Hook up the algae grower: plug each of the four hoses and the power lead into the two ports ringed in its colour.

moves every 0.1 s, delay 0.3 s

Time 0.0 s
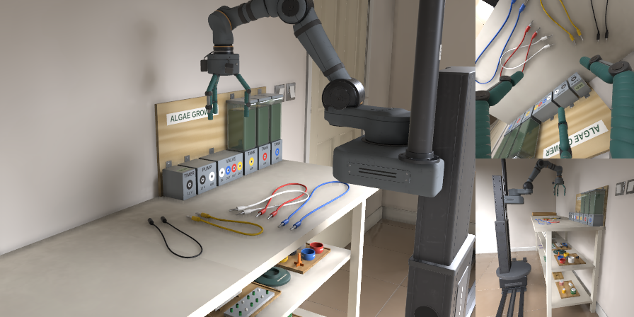C514 R487564648500600500444501417128e541481623

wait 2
R499502501500497500500
R499505502501493500500
R498508504502489500500
R498510505503485501500
R497513507504480501500
R496516507504476501500
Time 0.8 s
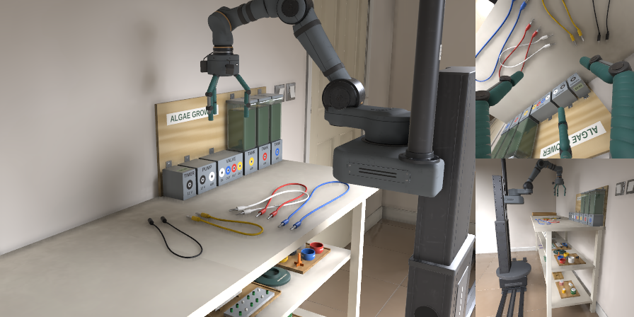C514 R487566648500600501450501414128e540482623

R495519508505472500500
R494521507506468500500e500505505
R494523506506464500500
R494525505506460500500
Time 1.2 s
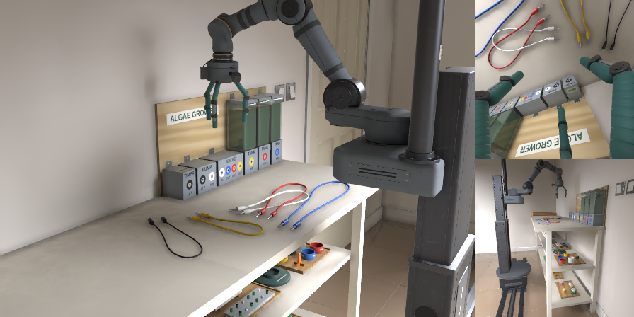C514 R486572651498600507480506402128e540483624

R492526503507457500500
R492527500508455500500
R492528496508452500500
R493528492509449500500e503508502
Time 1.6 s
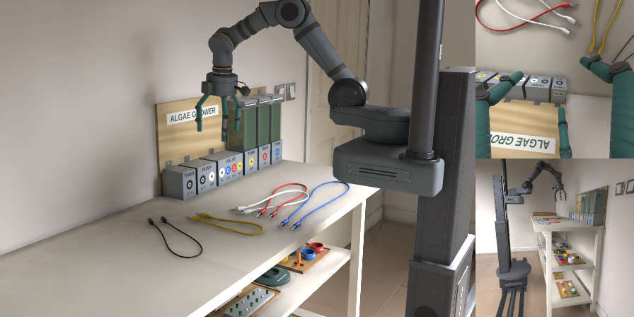C514 R483583653493599513536515408128e539485626

R494529488510447500500e504511502
R495528484511446500500
R496528480511444501500
R496524484511449504500
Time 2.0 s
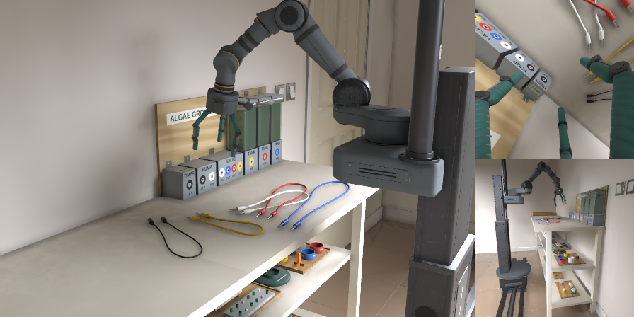C514 R479595651482597517588523459128e539489626

R494515502510465510500
R492505521506482515500
R493497527501491517500
R496494523499494518500
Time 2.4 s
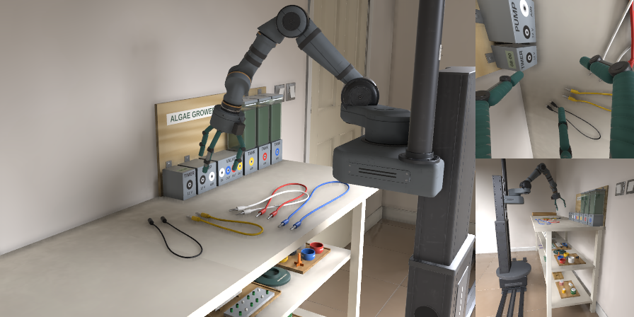C514 R477606644466593513589527537128e541492628

R497491514497493518500
R500489509497491517500
R502490507499487517500e514508527
R503492506503482517500e512513530
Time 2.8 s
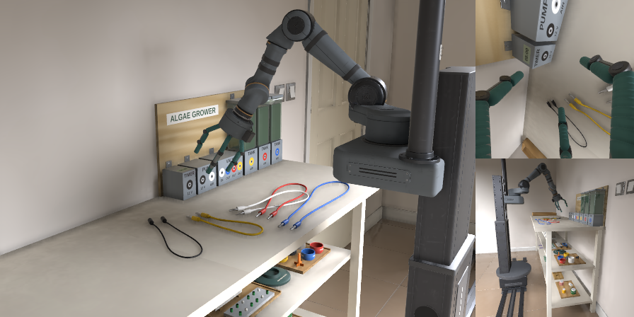C514 R475606653443581508573546550128e548494638

R505493503507479517500
R509492500508479517500
R514491497507480516500
R525494494507480515500
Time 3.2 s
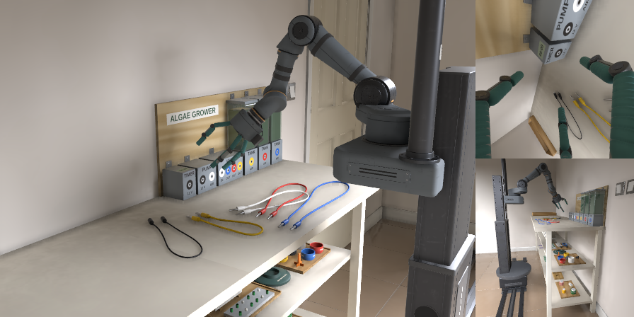C514 R476602656424565494546560565128e553500649

R540503492508480512500
R551513492508481508500
R554516492508483505500e534518522
R549515491506485503500e532514516
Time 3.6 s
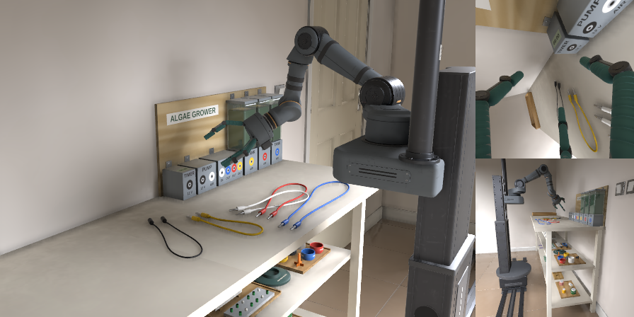C514 R485599653416548476510559580128e563508661

R542513490505487502500e526510512
R535511490504490502500e522510509
R528508492503492502500
R521504494502493501500
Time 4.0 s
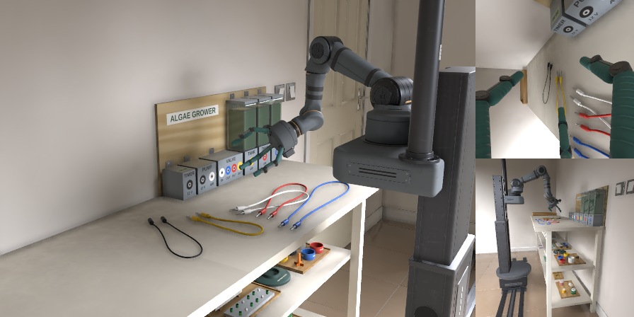C514 R507605650420545461485549586128e576514669

R513503496501496500500
R505502498
hold
hold
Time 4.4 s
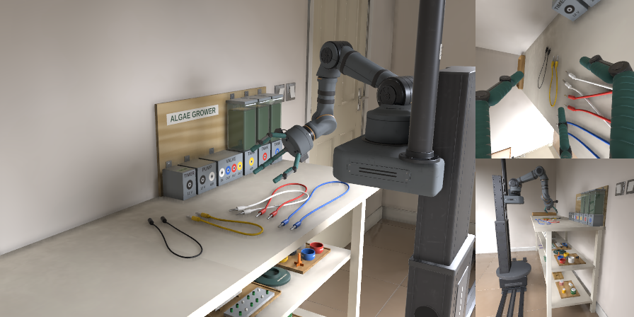C514 R518607647423544454474545586128e582516671

hold
R499504500500500500460
R498508499500500500460
R498511499500500500460
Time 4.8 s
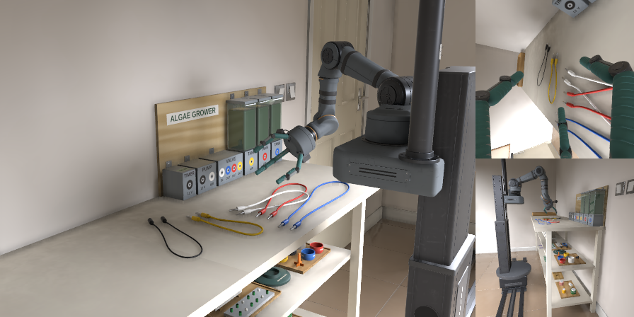C514 R519608646423544453474545585128e582517671

R497512499500500500460
R497516498500500500460
R496519498500500500460
R496519499500500500460
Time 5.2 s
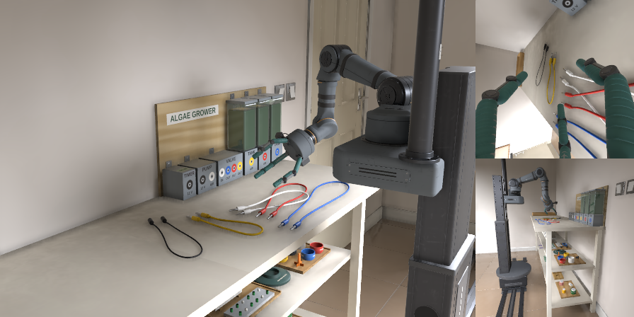C514 R518612646423544453474545585106e581521672

R497518499501500500460
R497517498501500500460
R497515497500500500460
R497513498500500500468
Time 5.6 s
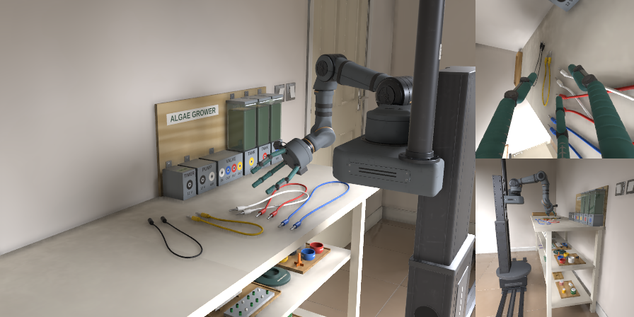C514 R516620645423544453473545585070e578529674

R497510499
R498508499
R499507499
R499504500
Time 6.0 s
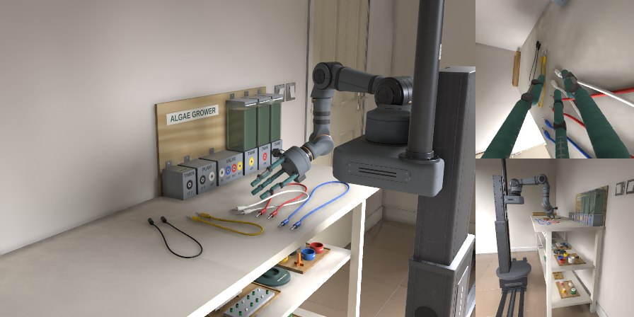C514 R515626644423543453473545585034e576534674

hold
hold
hold
R494500495
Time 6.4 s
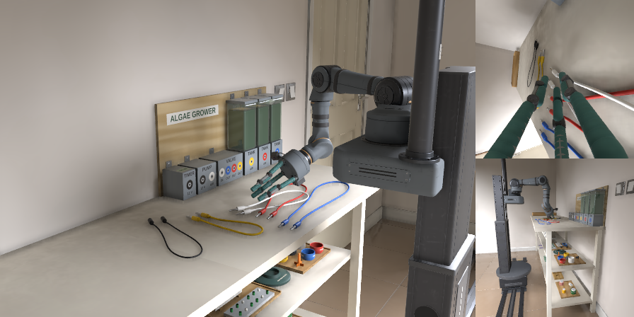C514 R515628644423544453473545585029e575536674

R486501490
R478505484
R476509482499501500500
R480511485
R488511492
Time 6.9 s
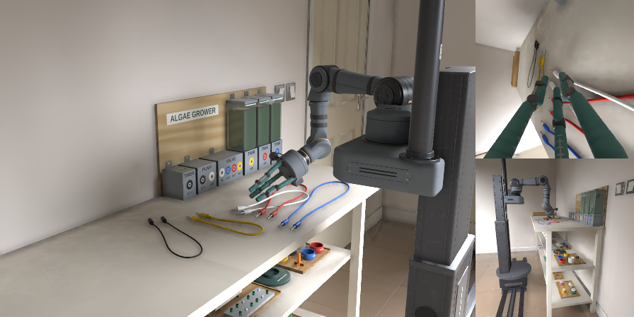C514 R511628641423544453473545585029e569537672

R495510496
R498508498
hold
hold
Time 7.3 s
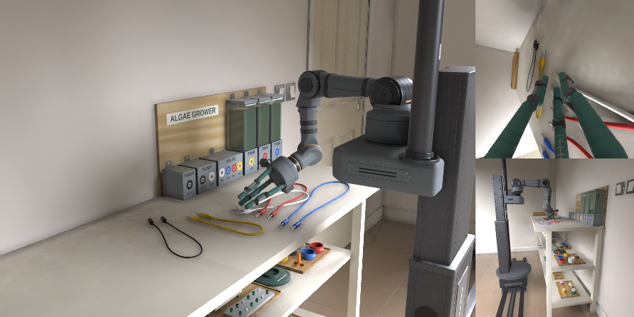C514 R503633636423543453474546585029e563542669

R500504501501500499494
R501503501501500499490
R501503501500501499490
R500502502500501500476
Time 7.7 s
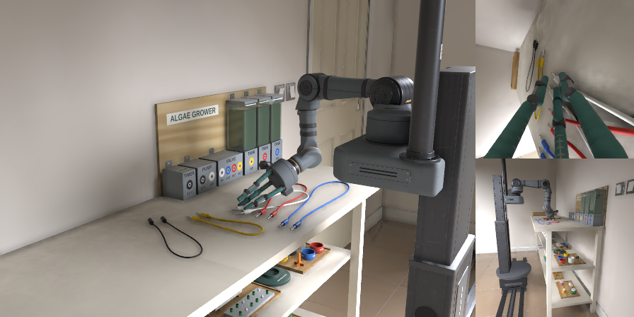C514 R503633635423543453473545585029e563542669

R500501502
hold
hold
hold
